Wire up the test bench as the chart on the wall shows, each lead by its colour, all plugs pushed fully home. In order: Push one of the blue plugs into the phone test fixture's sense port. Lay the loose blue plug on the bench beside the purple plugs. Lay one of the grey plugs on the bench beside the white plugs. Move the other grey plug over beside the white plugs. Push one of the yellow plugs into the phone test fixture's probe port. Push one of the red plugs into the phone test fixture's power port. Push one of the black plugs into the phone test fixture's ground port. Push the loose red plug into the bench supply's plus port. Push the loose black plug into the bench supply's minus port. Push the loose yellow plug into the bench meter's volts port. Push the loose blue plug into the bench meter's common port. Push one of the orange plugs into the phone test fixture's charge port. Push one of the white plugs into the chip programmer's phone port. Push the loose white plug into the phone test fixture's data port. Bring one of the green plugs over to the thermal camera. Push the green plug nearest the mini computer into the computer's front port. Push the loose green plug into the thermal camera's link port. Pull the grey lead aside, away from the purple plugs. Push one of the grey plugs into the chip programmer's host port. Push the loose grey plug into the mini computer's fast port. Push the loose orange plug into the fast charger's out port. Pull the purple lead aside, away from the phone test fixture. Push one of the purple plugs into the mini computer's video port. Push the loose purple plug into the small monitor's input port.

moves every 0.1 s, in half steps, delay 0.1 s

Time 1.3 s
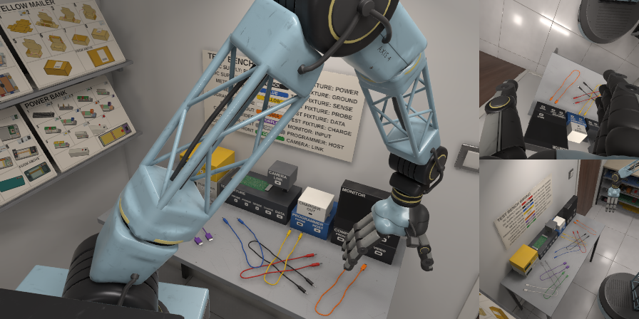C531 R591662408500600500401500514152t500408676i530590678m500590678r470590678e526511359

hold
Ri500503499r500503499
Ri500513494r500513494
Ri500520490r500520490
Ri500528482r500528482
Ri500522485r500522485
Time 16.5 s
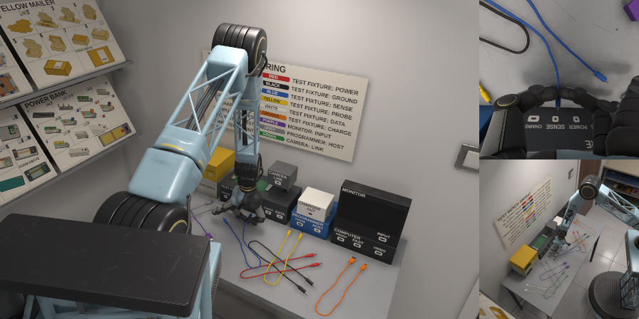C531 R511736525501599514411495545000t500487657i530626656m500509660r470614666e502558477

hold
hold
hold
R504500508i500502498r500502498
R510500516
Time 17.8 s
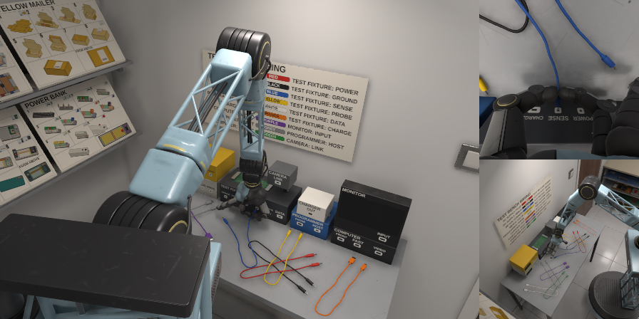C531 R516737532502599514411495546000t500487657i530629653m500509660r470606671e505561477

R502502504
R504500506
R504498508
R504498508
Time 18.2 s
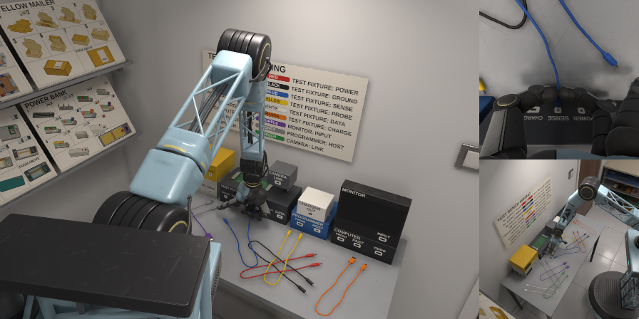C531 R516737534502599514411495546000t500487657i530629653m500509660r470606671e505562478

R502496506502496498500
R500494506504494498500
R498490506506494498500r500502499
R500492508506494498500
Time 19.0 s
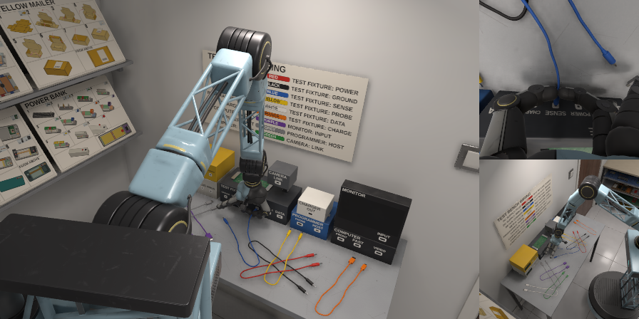C531 R516735535502598518409495542000t500486658i530629653m500508660r470608670e505561477

R502500504
hold
hold
hold
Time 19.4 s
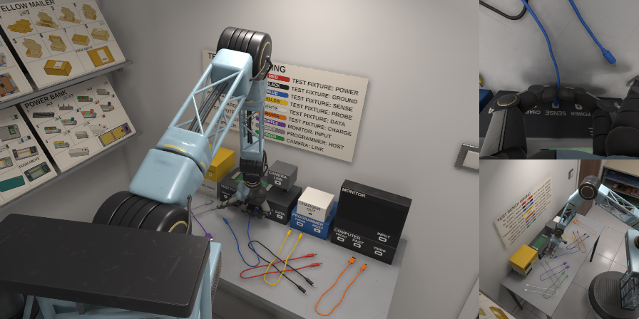C531 R516736535502598518409495542000t500486658i530629653m500508660r470609669e505561477

R504498506i500499501r500506496
R506496508
R508496512r500506495
R508496516i500499501r500506495
R510496518r500507494
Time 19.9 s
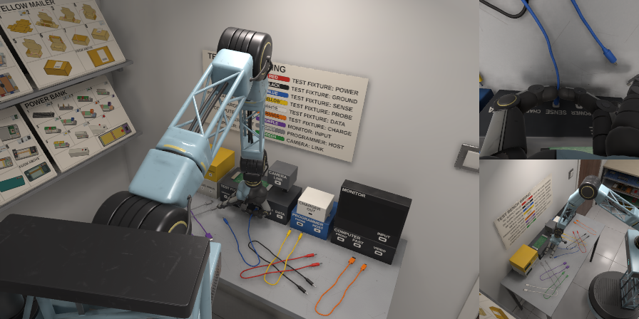C531 R516735536502598518409495542000t500486658i530628654m500508660r470617664e506561477

R510494518r500509492
R508494512
R508494512
hold
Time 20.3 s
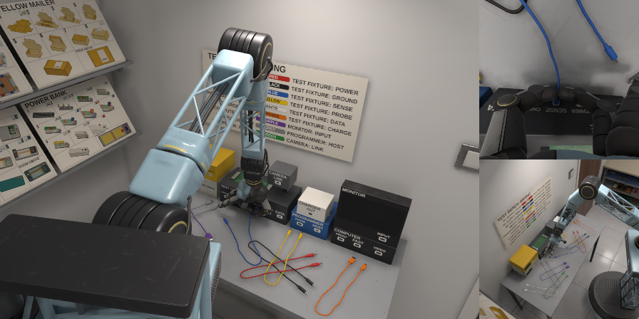C531 R517735536502598517409495542000t500486658i530628654m500508660r470624657e506561477

hold
R502498506502498498500
R500502500
R498502498
hold
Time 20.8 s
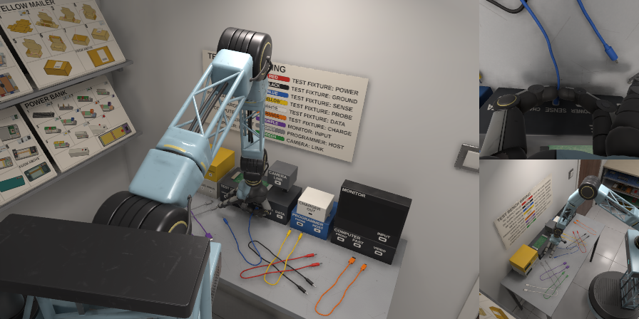C531 R517735536503598518409495541000t500486658i530628654m500508660r470624657e505561477

Rr500501499
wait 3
Rt500503498
hold
hold
Rt500499499i500497503m500506500r500499501
Rt500494499m500511500
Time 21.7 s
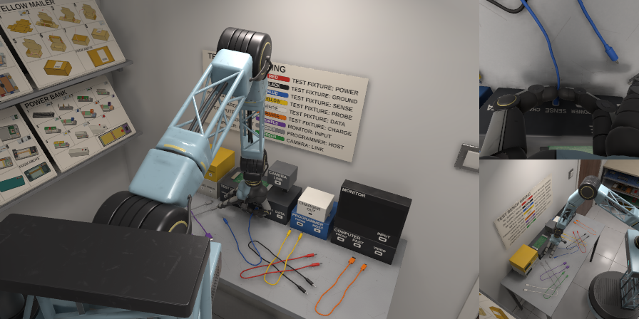C531 R517735536503598518409495541000t500486658i530627655m500508659r470625656e505561477

Rt500489501m500516501
Rt500490500m500511500
Rt500494500m500505500
hold
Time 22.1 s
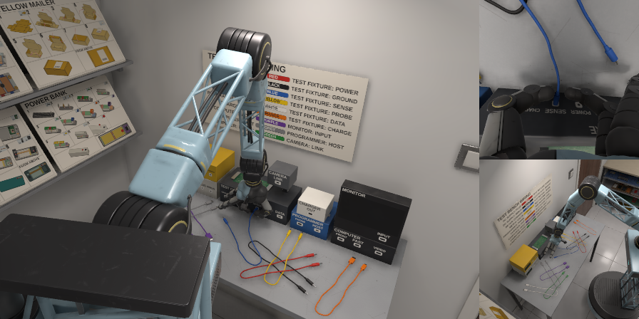C531 R516735536503598518409495541023t500476658i530625657m500522660r470624657e505561477

Rm500499500
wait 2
R498500498t500501500
hold
R498498496
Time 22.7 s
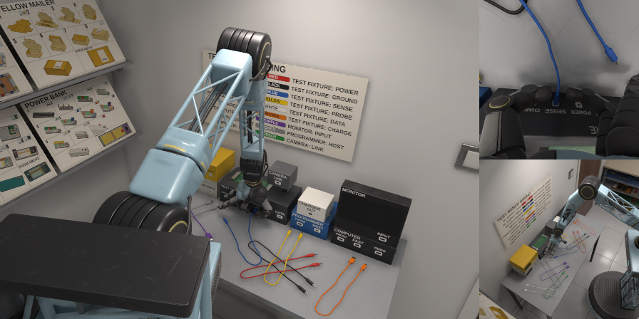C531 R516736536503598518409495541022t500476658i530625657m500522660r470624657e505561477

R498496496
R498492496
R498474498
R498448498
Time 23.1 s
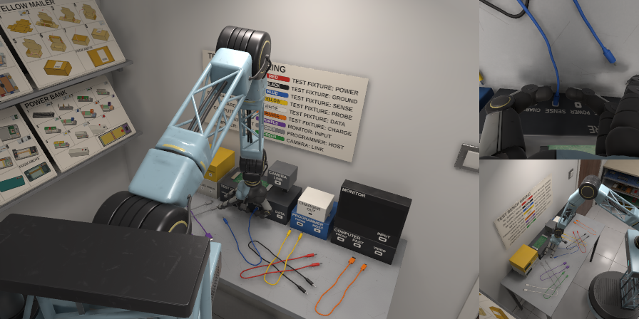C531 R516733535503598518409495541022t500477657i530625657m500522660r470624657e505559476

R488430496496488502500e497446470
R466432487492466504500
R450450485488446504500
R441476480486434504500
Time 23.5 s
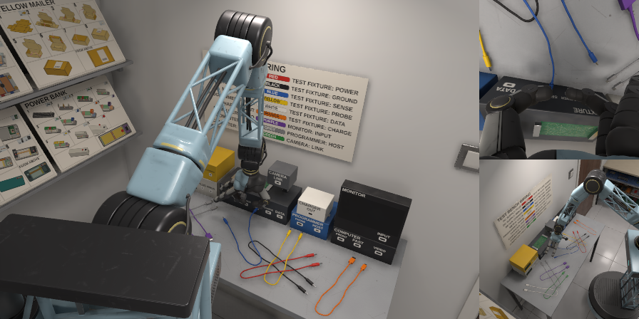C531 R510720533498599514402495521022t500477657i530625657m500522660r470624657e506549470

R435494480486430504500
R431502480484430504500
R436510482486436502500
R444524485488444500500
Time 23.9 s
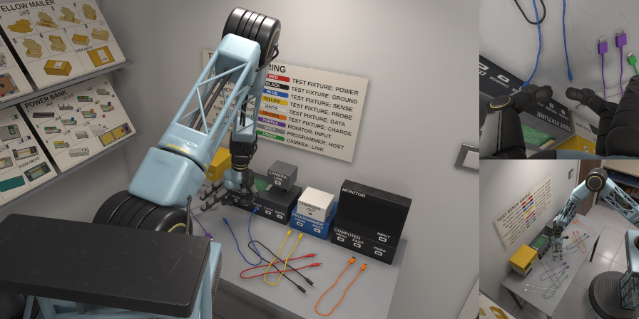C531 R497720529493600502404493474022t500477657i530625657m500522660r470624657e509550469

R460536489490460500500
R480536495494480500500
R496526500
R500514498
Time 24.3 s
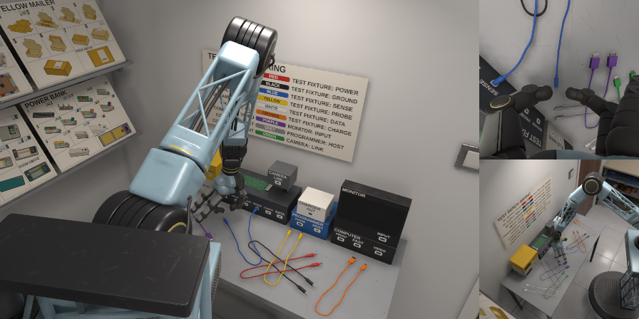C531 R491727527493600496410492457022t500477657i530625657m500522660r470624657e508556473

hold
hold
hold
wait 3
R502524498
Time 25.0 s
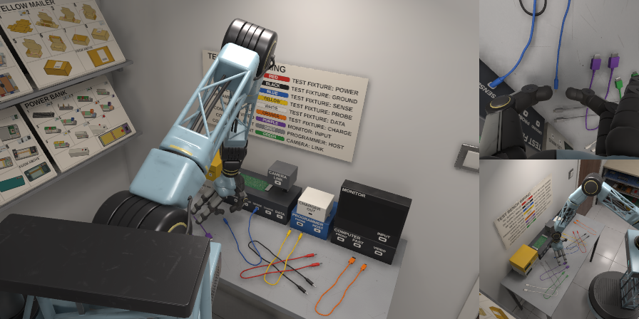C531 R491727527493600496410492457022t500477657i530625657m500522660r470624657e508557474

R502548496
R502568494
R502566496
R502550496
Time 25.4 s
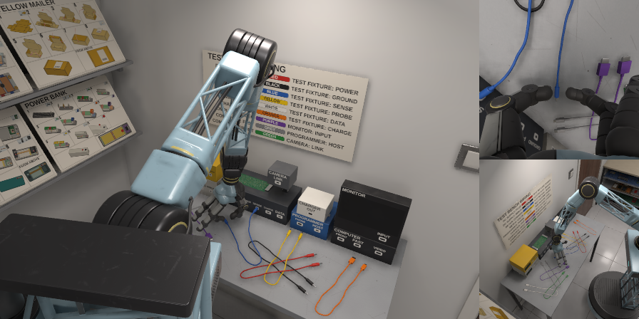C531 R492739526493600496410492457022t500477657i530625657m500522660r470624657e508566478

R502530498
R502516500
R500512500
hold
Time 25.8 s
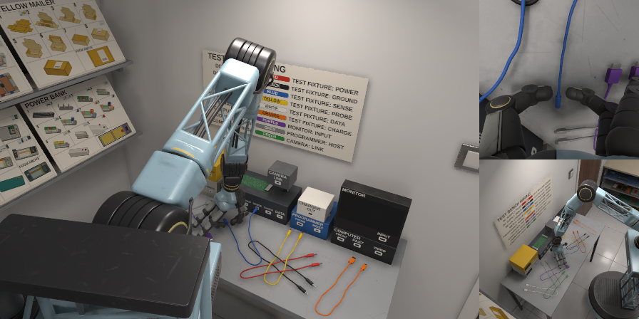C531 R492743526493600497410492457021t500478656i530625657m500522660r470624657e508569480

Rt500498502
Rt500498503
Rt500497504
hold
Rt500497504
Rt500496505
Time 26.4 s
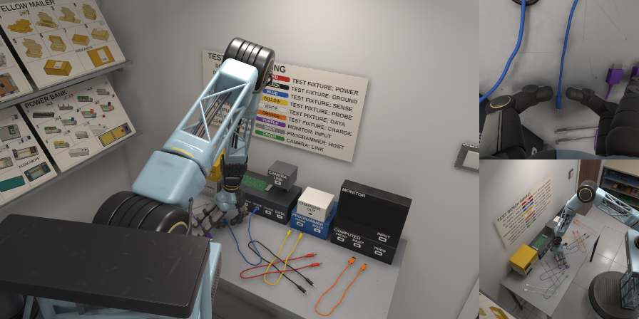C531 R492743526494600497410493457021t500478656i530625657m500522660r470624657e508569480

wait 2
R498506498t500501502m500497500
R496502500t500503501m500496500
Rm500496501
Rt500504500m500496500
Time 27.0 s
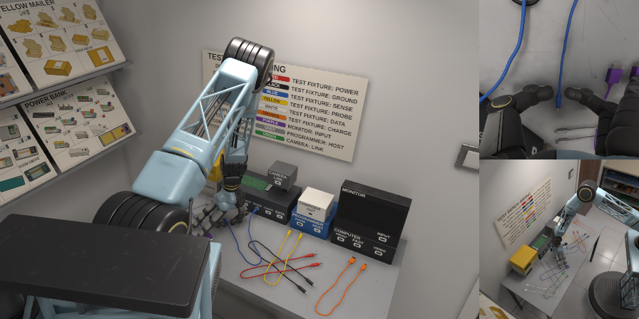C531 R492743526494600497410493457015t500480657i530625657m500518660r470624657e507569480

Rm500495500
R498502498t500503501m500495500
Rt500503501m500495500
Rt500503501m500495500
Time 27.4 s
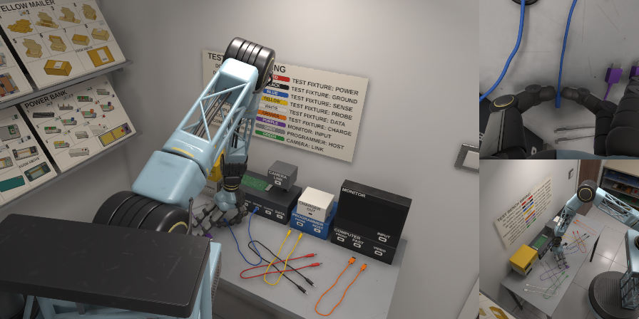C531 R492743526493600497410492457007t500483657i530625657m500513660r470624657e508569479

Rt500503501m500495500
Rt500504500m500495500
Rt500504500
Rt500499500m500499500
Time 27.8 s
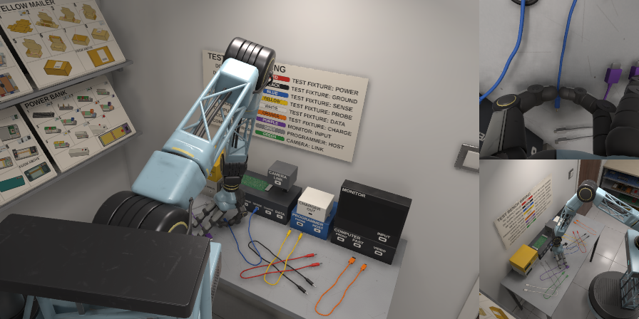C531 R492743526493600497410492457000t500486658i530625657m500509661r470624657e508569479

Rt500501499m500496498r500499501
Rt500502499i500496503m500494497r500496504
R498494500i500494505r500495505
R498486500i500494505r500493506
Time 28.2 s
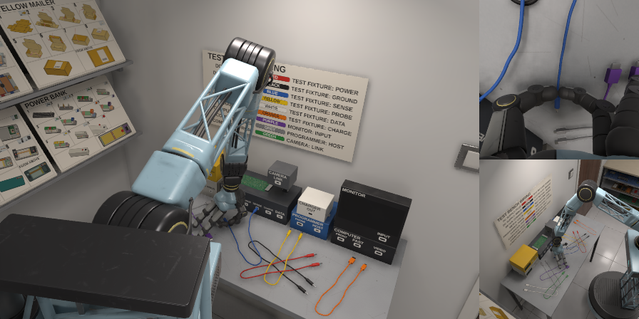C531 R492742526493600496410492457000t500486658i530620661m500507660r470621660e508569479

R500476500t500503499i500492506r500492506
R500468500i500492506r500492506
R500466500t500502499i500493505m500496498r500492505
R500468498i500494504r500493505
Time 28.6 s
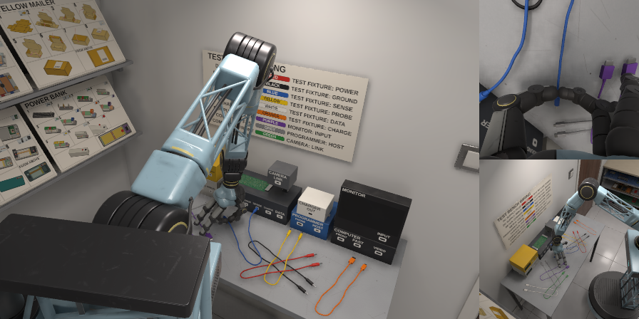C531 R492736526493600497410492457000t500486658i530612667m500507660r470611667e508564477

R500474498
R500480500i500497502r500497502
R500490502i500498501
hold
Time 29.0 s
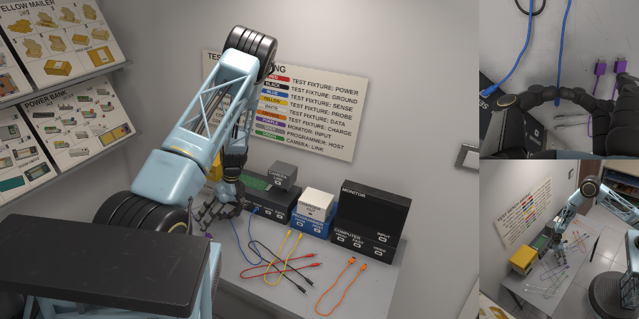C531 R492733526493600497410492457000t500486658i530608670m500507660r470607670e508561475

R500500500
hold
hold
hold
R494500484500486500500
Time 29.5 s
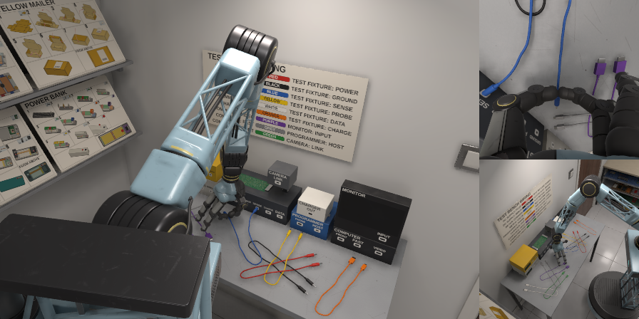C531 R492733526493600496410492457000t500486658i530607670m500507660r470607670e508561475

R487500466500472500500
R481500447500458500500t500503499
R480500437500450500500i500498501m500495497r500498501e488480496
R478502431500446500500i500496502r500497502e486480496
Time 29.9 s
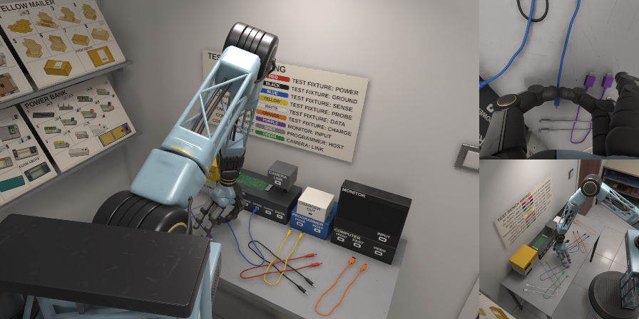C531 R489733516494600495425492434000t500486658i530607670m500507660r470607670e508558474

R476502431500446500500
R478504429498448500500i500499501r500499500
R482504429498450500500i500501500r500501499
R486510428500458500500i500502499r500502498
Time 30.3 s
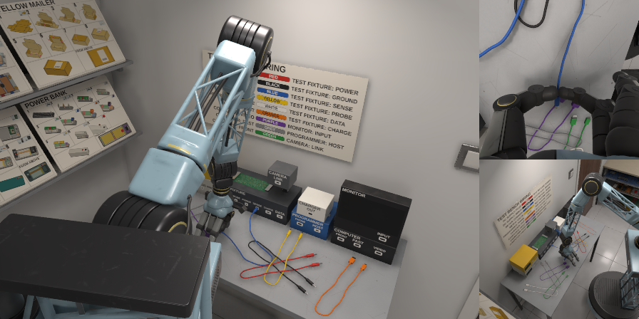C531 R485733502496600493454492411000t500486658i530605671m500507660r470604671e504554474

R488516426500466500500i500502499r500503499
R490518426498470500500r500502499
R494520430498474500500i500502499
R496524442500478500500
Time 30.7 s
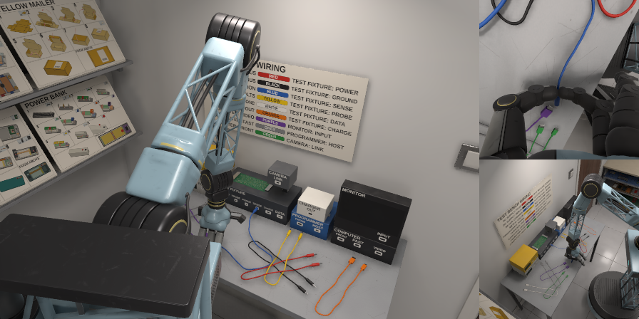C531 R483738485498600492477492403000t500486658i530607670m500507660r470607670e496553476

R497528458500484498500
R497524478i500498501r500499501
R498518492i500497501m500496498r500498501
Ri500498501
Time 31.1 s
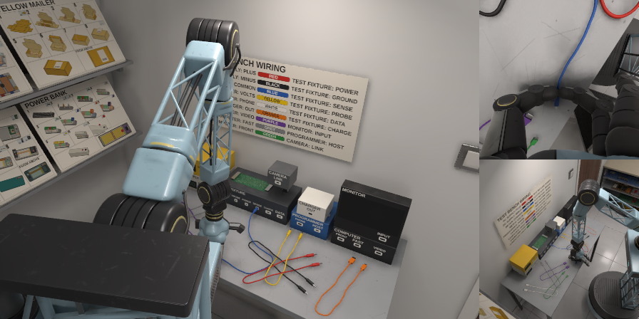C531 R482742481499600492483492402000t500486658i530605671m500508660r470606671e486557481

R502504500r500499500
Ri500502499r500501499
Rr500502499
hold
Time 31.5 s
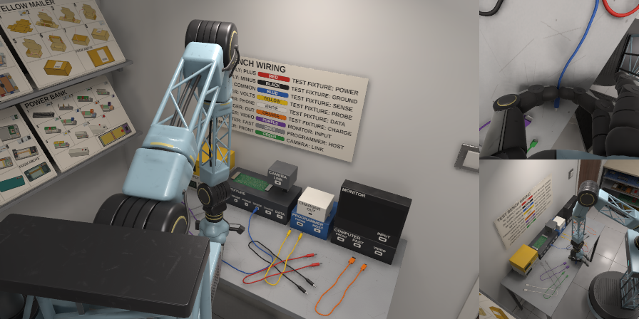C531 R482742481499600492482492402000t500486658i530606670m500508661r470606670e485557481

hold
hold
Rt500502499
Rt500499499i500506496m500501498r500505497
Rt500494500i500513491m500509500r500513491
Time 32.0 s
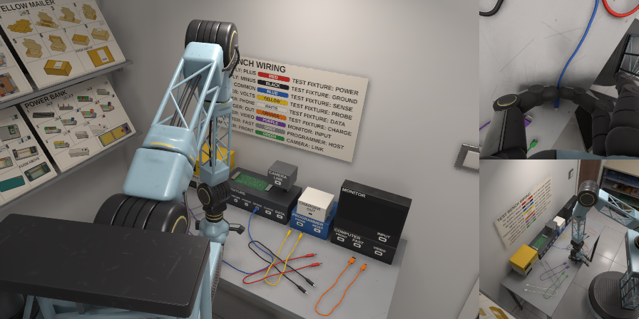C531 R482742481499600492482492402000t500486658i530607670m500508661r470607670e485557481

Rt500490500i500515489m500513500r500515489
Ri500512490m500512501r500513490
Ri500507494
Rt500497501i500504497
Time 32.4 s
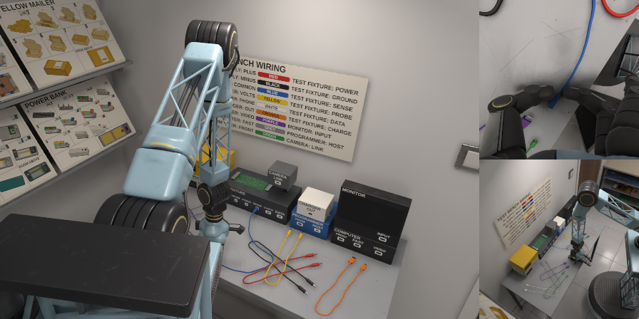C531 R482742481499600492482492402019t500478658i530623658m500520660r470624657e485557482

hold
hold
Rt500499500
hold
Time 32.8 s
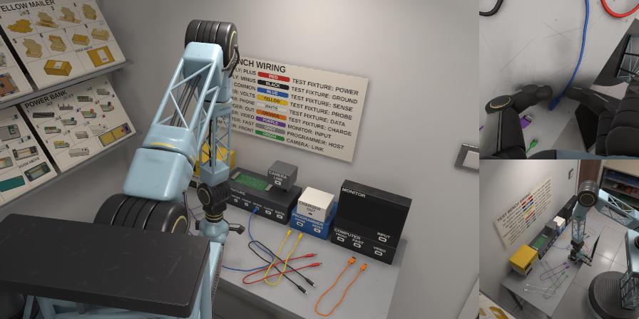C531 R482742481499600492482492402021t500477658i530625657m500521660r470625657e485557482

R500500498
R498500498
R498500496
R498498496
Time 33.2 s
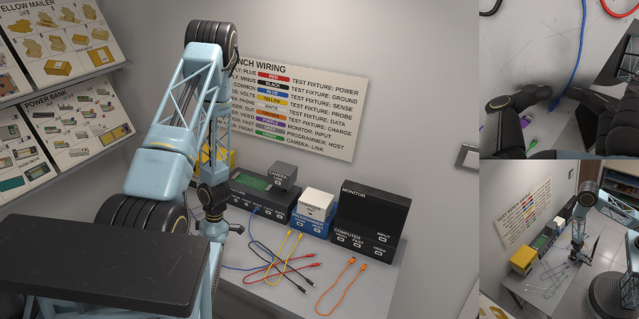C531 R482742481499600492482492402022t500476658i530625657m500521660r470625657e484557482

R498492496
R498482498
R498458498
R500430502500502500500
